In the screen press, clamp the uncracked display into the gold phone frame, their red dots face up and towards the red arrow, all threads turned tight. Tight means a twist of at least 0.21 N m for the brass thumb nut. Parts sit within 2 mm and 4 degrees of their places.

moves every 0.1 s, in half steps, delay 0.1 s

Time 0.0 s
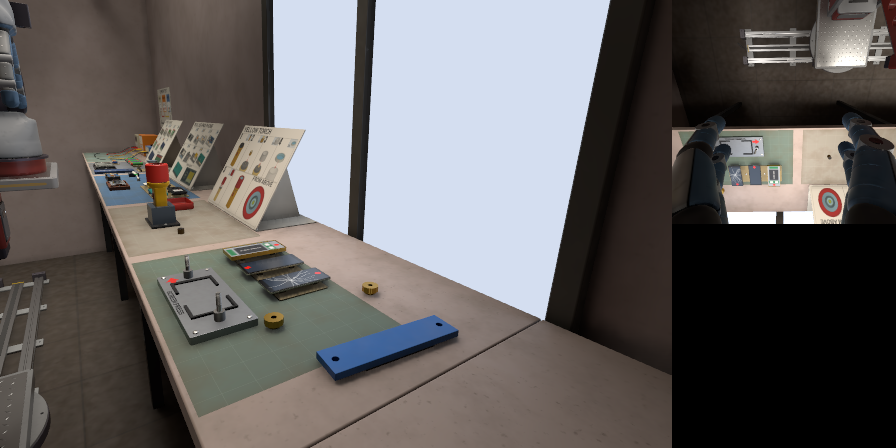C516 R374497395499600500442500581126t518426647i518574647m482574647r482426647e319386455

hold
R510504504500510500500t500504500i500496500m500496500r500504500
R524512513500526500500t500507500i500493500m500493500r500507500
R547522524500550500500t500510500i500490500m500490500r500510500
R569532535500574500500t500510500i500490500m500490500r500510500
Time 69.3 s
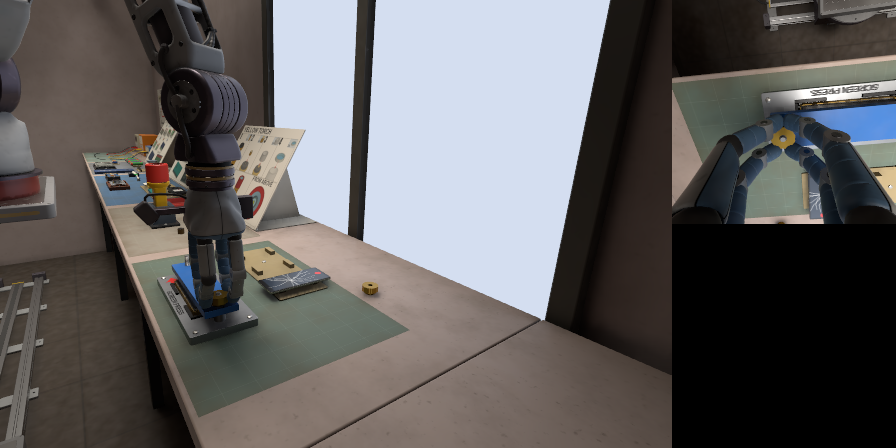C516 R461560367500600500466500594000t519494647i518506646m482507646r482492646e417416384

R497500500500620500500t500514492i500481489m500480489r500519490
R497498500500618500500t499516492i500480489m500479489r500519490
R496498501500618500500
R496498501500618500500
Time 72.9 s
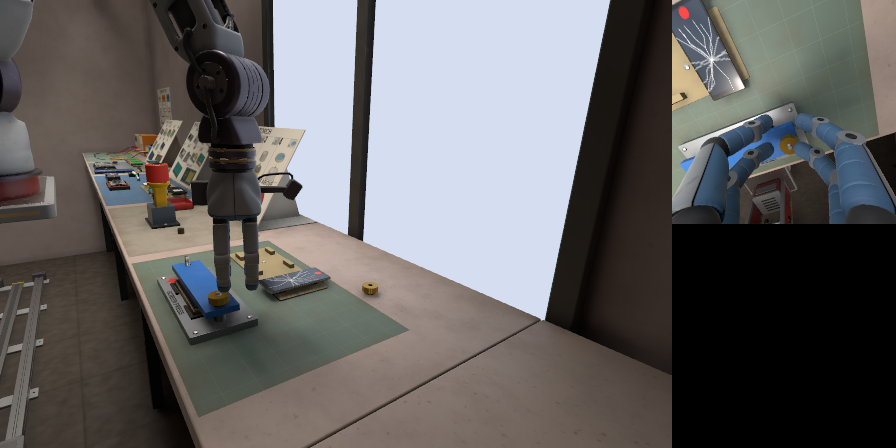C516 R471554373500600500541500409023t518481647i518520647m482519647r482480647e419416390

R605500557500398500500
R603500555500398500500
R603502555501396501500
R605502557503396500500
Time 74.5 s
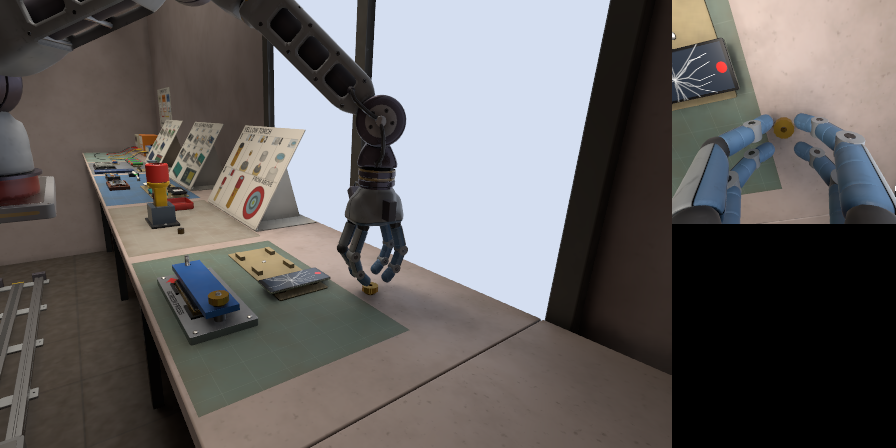C516 R517563398500600500591500542023t518481647i518519647m482519647r482481647e441446404

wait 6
R501502501
hold
hold
hold
R500512497t500501500i500499500m500499500r500501500
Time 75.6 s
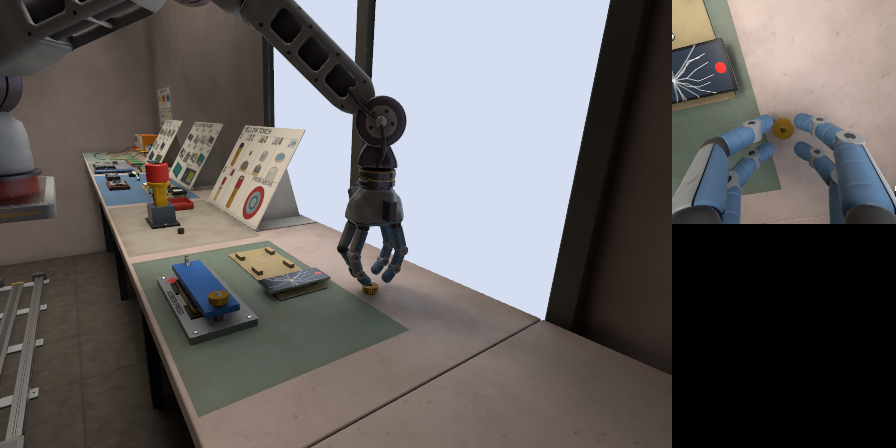C516 R518563398500600500591500542023t518481647i518519647m482519647r482481647e441447404

R500522494
R500530497
R500526500
R501518501
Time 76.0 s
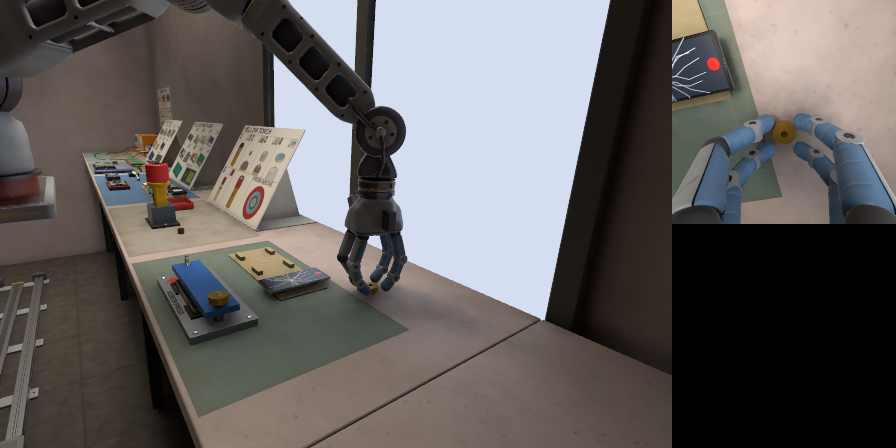C516 R517568397499600500591500542021t518482647i518519647m482519647r482481647e443450404

hold
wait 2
Rt500504500i500495500m500496500r500505500
Rt500506500i500494500m500494500r500506500
Ri500494500m500494500r500507500
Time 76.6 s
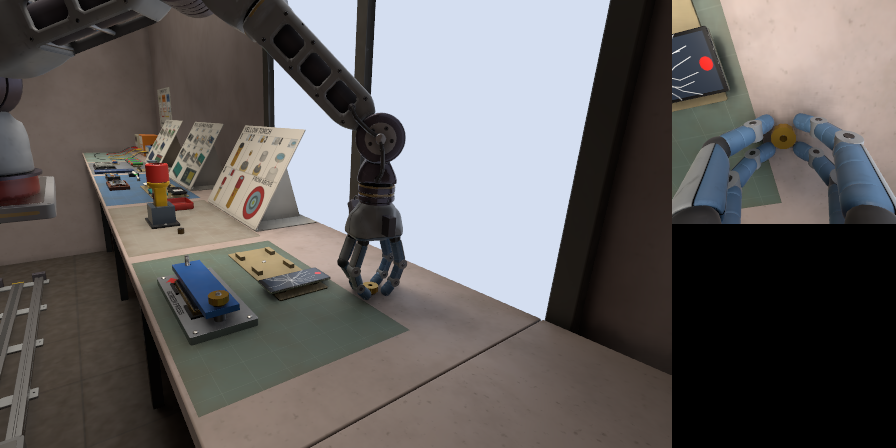C516 R518569397500600500591500542017t518484647i518517647m482517647r482483647e443450404

Rt500506499i500493499m500494499r500507499
Rt500506499i500493499m500494499r500507499
Rt500505500i500494500m500494500r500506500
Rt500504500i500495500m500495500r500505500
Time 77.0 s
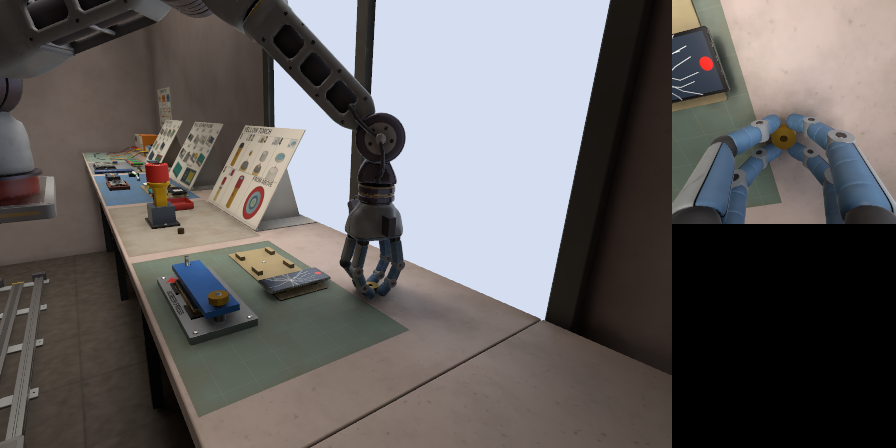C516 R518569397500600500591500542002t518491646i518509647m482510647r482491647e443450404

Rt500501499i500497498m500498498r500503498
Rt500504497i500492495m500493496r500508495
Rt500507496i500488493m500489494r500513493
R500490500t500508496i500488494m500488495
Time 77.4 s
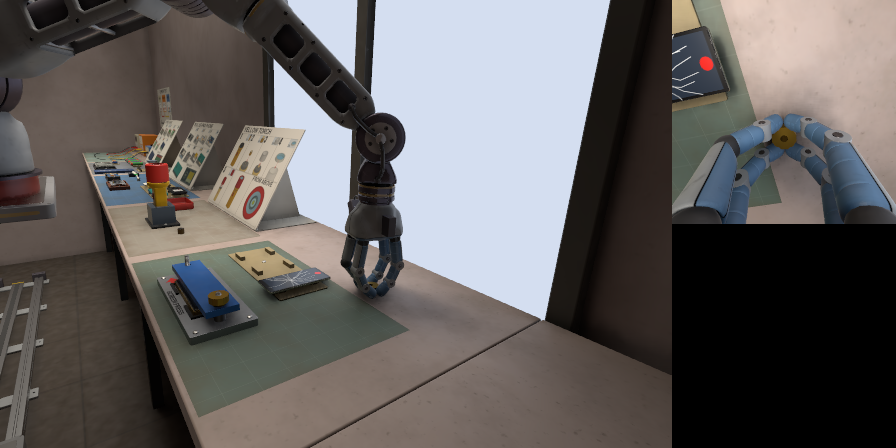C516 R518569397500600500591500542000t519492646i518507646m482508646r482493646e443450404

R500470500t500507497
R492442500500494500500
R477416500500482500500
R449414503500456500500
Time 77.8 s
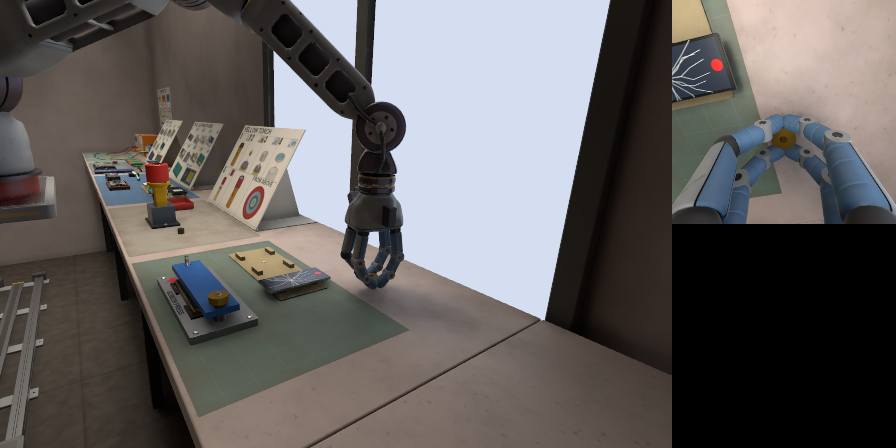C516 R516561397500600500589500545000t519493645i518506645m482507645r482494646e439442404

R414432504500426500500
R385458507500402503500
R374480507500392503500
R371496507500390500500
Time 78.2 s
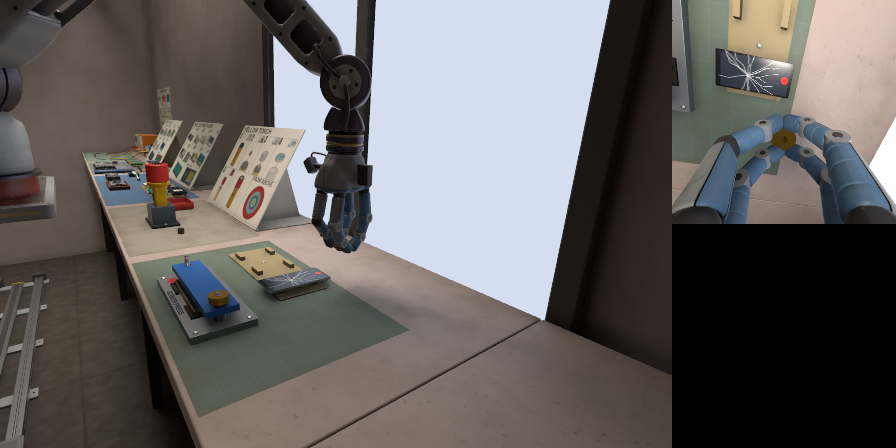C516 R498549398500600500552500585000t519493645i518506645m482507645r482494646e427422405

R370500505500390500500
R370498508500388503500
R370498508500388503500
R371498507501388501500
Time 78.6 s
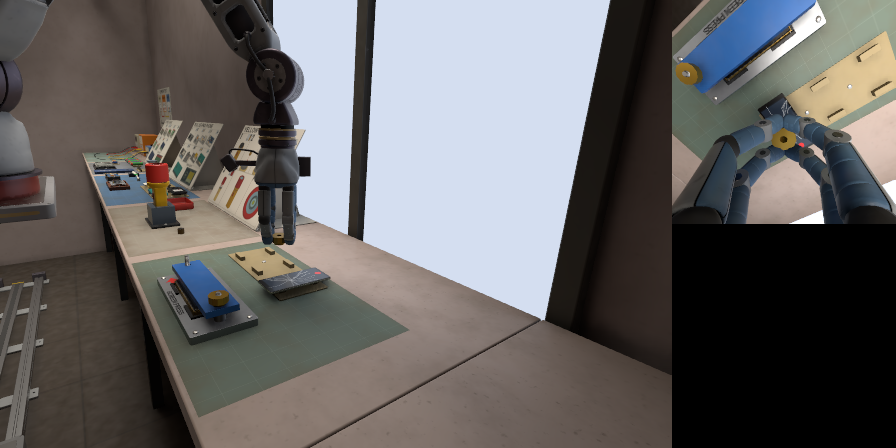C516 R471549400500600500475500597000t519493645i518506645m482507645r482494646e414409406

R371500507501390501500
R380502507499396501500
R393506505499406501500
R419514504501430501500
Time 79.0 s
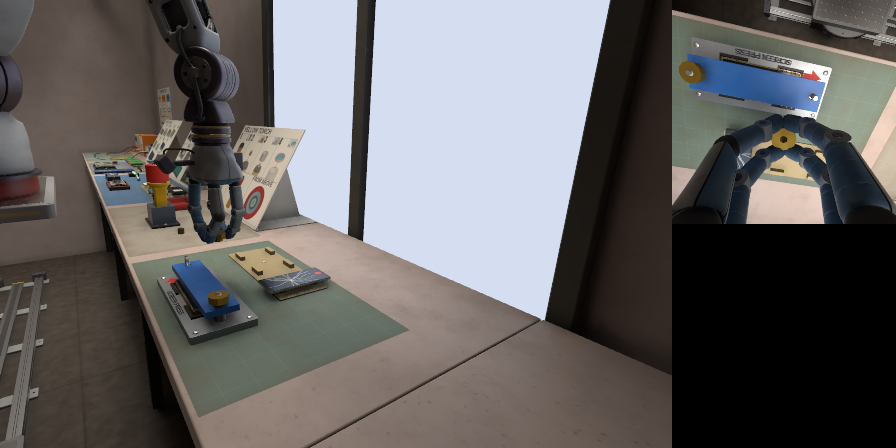C516 R445549402500600500415500553000t519493645i518506645m482507645r482494646e404401406

R456524501501462501500
R484526501500484500500
R497518500
R500508500
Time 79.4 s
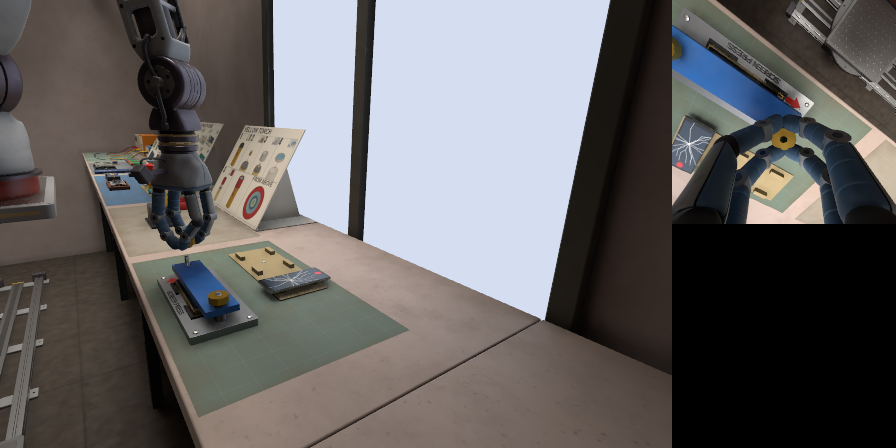C516 R436554402500600500404500529000t519493645i518506645m482507645r482494646e406402406

hold
R500500500
hold
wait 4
R499508501
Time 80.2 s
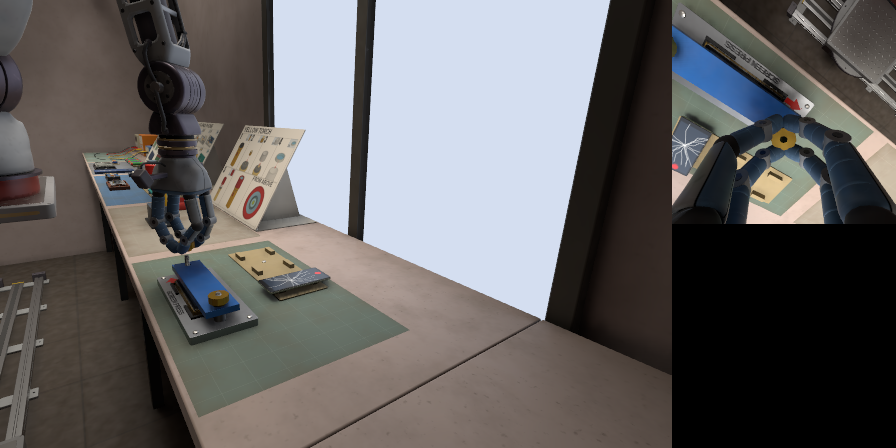C516 R436554402500600500404500530000t519493645i518506645m482507645r482494646e406403405

R497514503
R497516503
R499514501
R500514500
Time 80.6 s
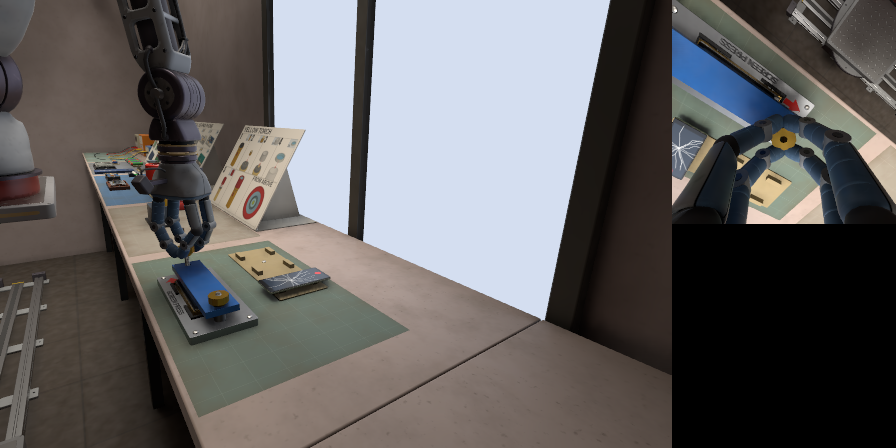C516 R436557402500600500404500530000t519493645i518506645m482507645r482494646e409405405

R500516500
R500514500
R500510500500504500500
R500504500500516500500t499505498i500491496m500492496r500509496
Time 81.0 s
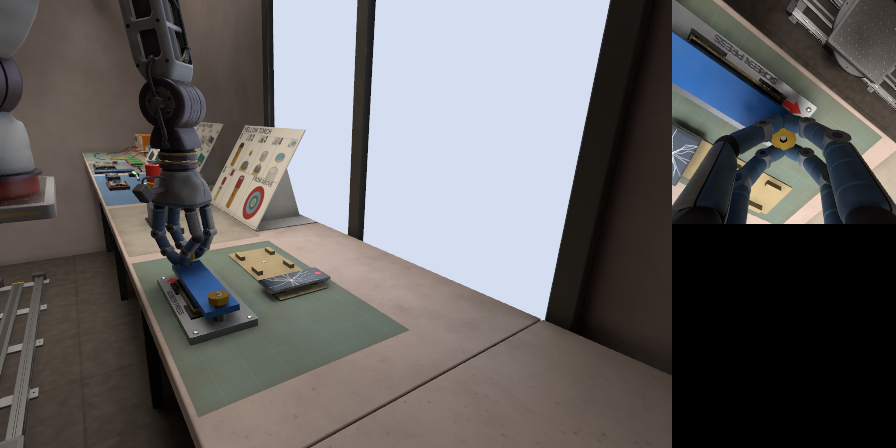C516 R436560402500600500405500531000t519493645i518505645m482506645r482494645e412407405

R500502500500536500500m500491496r500510496
R500500500500570500500t500507497i500490496m500490495r500511495
R500500500500602500500t500507497
R500502500500620500500
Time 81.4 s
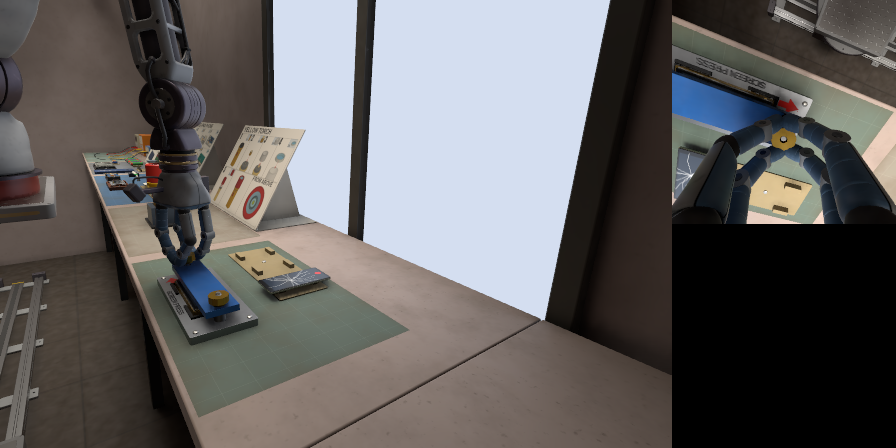C516 R436560402500600500428500570000t519493645i518505645m482507645r482495645e412407405

R500502500499624501500i500490495r500511495
R500500500499624501500
R500502500500626500500
R499502499500626500500
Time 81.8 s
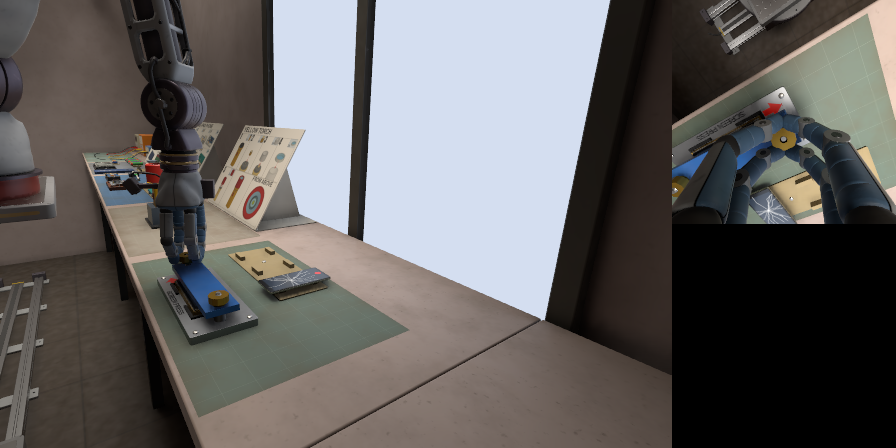C516 R436560402500600500509500600000t519493645i518505645m482507645r482495645e412407405

R499500499500624500500
R499500501500624500500
R499502501500624500500
R499502501500624500500
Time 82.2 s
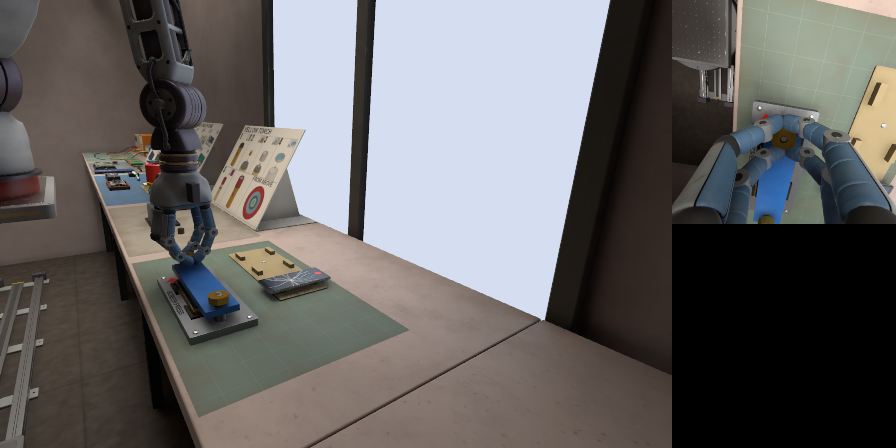C516 R436560402500600500583500556000t519493645i518505645m482507645r482495645e412407405

R499500499500624500500
R500500500500626500500
R499502501500626500500
R499502501500624500500
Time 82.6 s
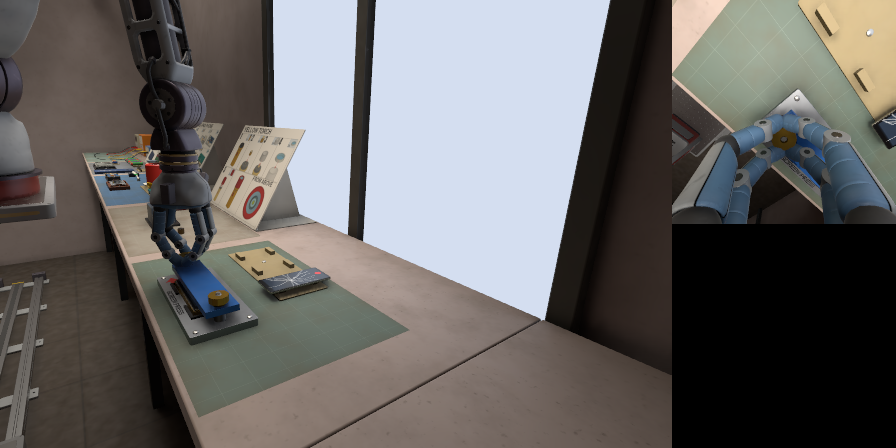C516 R436560402500600500596500470000t519493645i518505645m482507645r482495645e412407405

R500500500500624500500
R500500500500624500500
R500502500500624500500
R499502501500624500500
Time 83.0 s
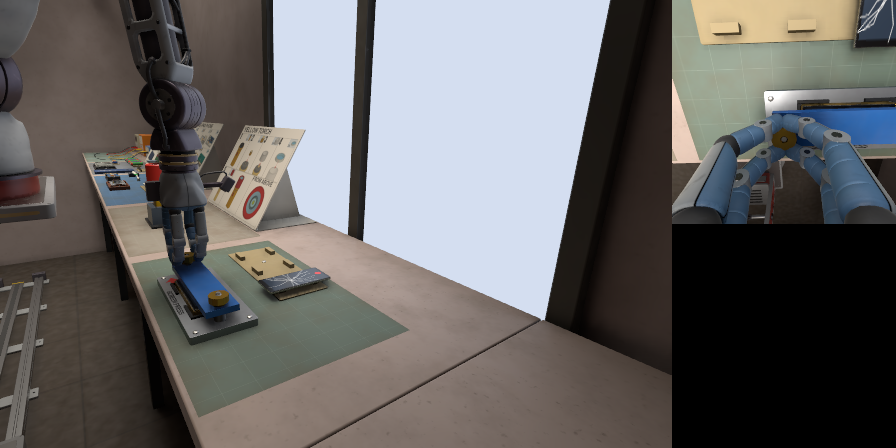C516 R436560402500600500538500407000t519493645i518505645m482507645r482495645e412407405

R499500501500624500500
R500500500499624501500
R500502500499624501500
R500502500500626500500
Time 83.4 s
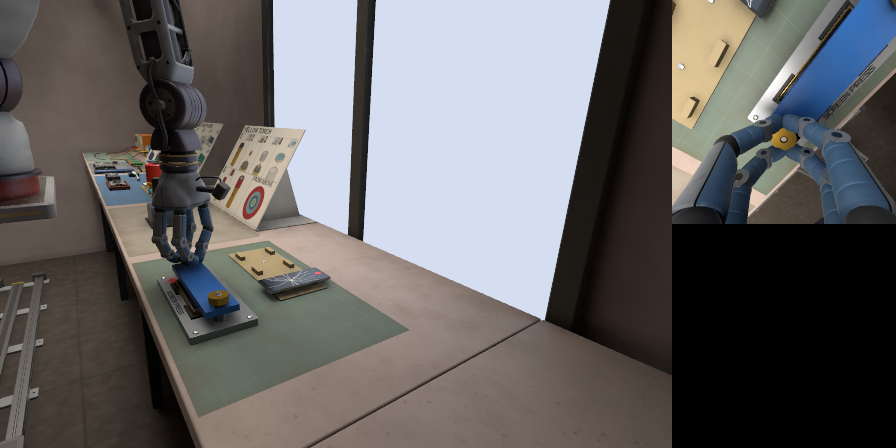C516 R436560402499600500452499412000t519493645i518505645m482507645r482495645e412407405

R499500501499626499500
R499500501500624500500
R500502500500616500500
R500502500500576500500
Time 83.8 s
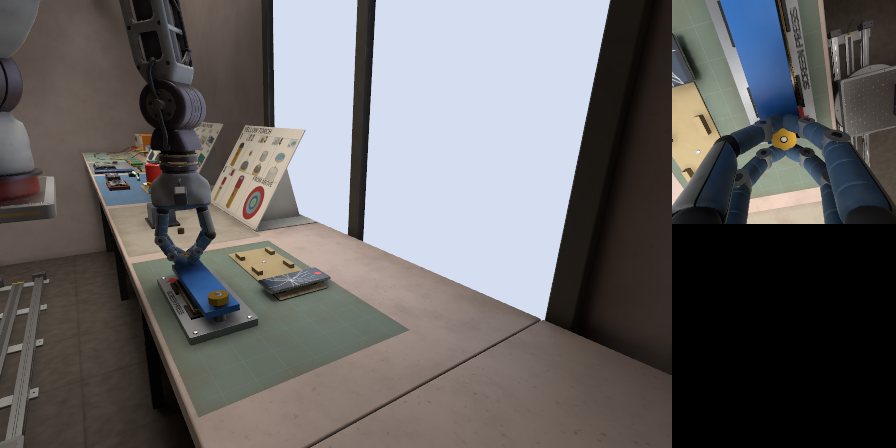C516 R436560402500600500402500480000t519493645i518505645m482507645r482495645e412407405

hold
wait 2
Rt499505498i500492496m500491496r500508496
R500500500500496500500t499499500i500500499m500498499r500501499
R500500500500490500500t499493501i500508501m500507501r500492501
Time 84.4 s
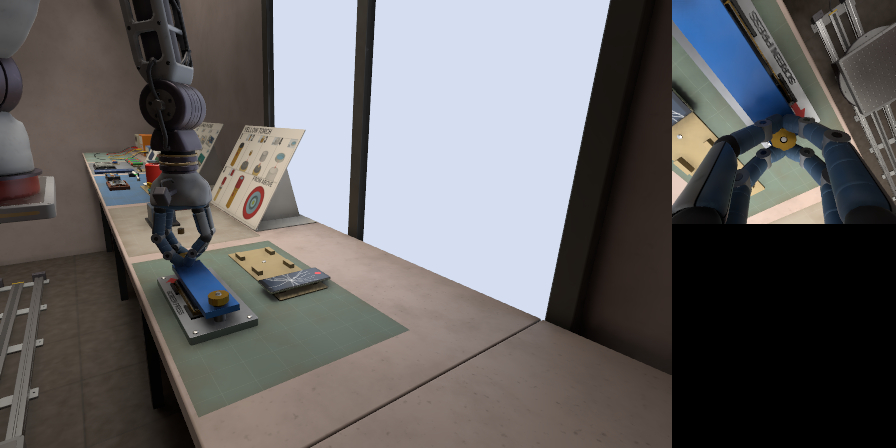C516 R436560402500600500400500493000t519493645i518505645m482507645r482495645e412407405

R500502500500476500500t500491501i500511501m500509501r500489501
R500502500500438500500t500491501i500512502m500510501r500488501
R500500500500400500500i500510502r500490501
R500500500500380500500t500499500i500504501m500502501r500496501
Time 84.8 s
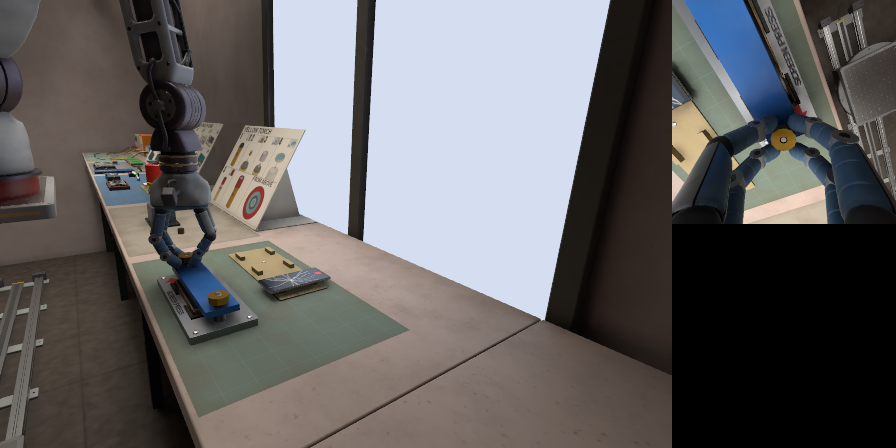C516 R436561402500600500407500462016t519484647i518516646m482516646r482484646e412407405

R500500500500376500500i500500501r500500501
R500500500500374500500i500498500r500502500
R500500500500374500500
R500500500500374500500
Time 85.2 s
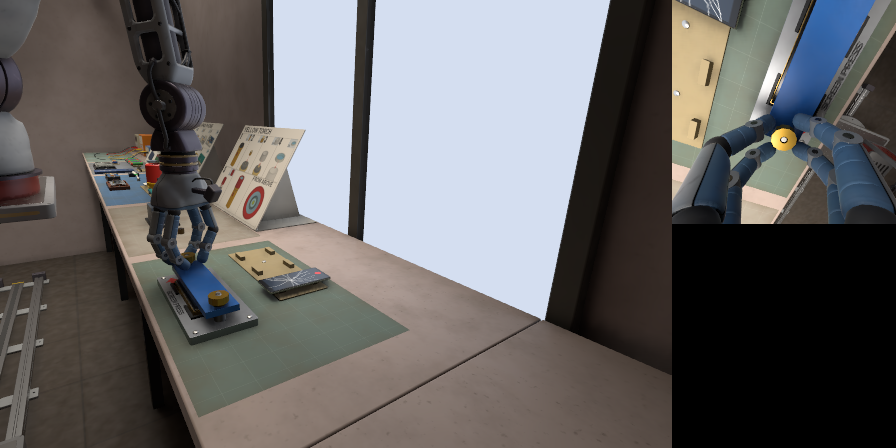C516 R436561402500600500471500404018t519483647i518517647m482517647r482483647e412407405

R500500500500374500500
R500500500501374501500
R500500500501374501500
R500500500500374500500
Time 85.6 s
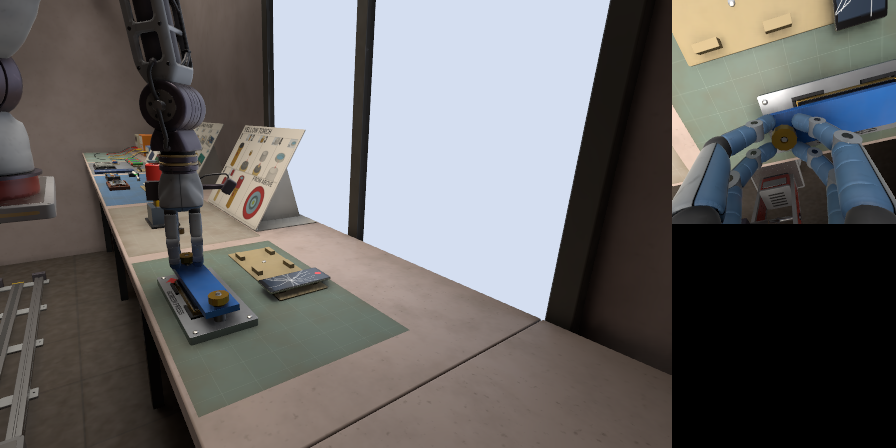C516 R436561402499600500557500418017t519483647i518517647m482517647r482483647e412407405

R500500500500374500500
R500500500500374500500
R500500500500374500500
R500500500500376500500
